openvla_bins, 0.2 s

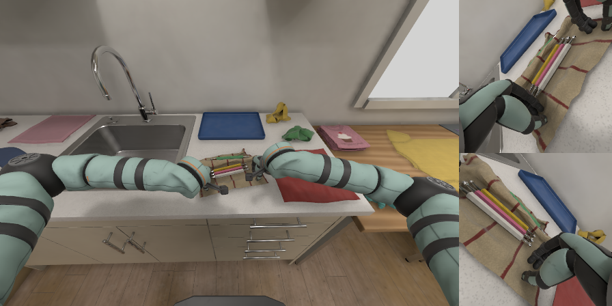R 99 81 558, -1 73 69, -14 -68 72, 14, tips 13 26 105, 18 53 106, 4 52 106. L -77 114 524, 0 73 68, 1 68 -73, 6, tips 13 -32 103, 18 -50 105, 4 -51 105. Base. Head 0 35. Camera 1363, 0 -73 -68

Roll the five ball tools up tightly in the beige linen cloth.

128 132 124 128 128 128 48 128 128 128 128 128 128 127 128 128 128 131 125 128 128 128 26 128 128 128 128 128 128 128 128 128 128 128 128 128 128
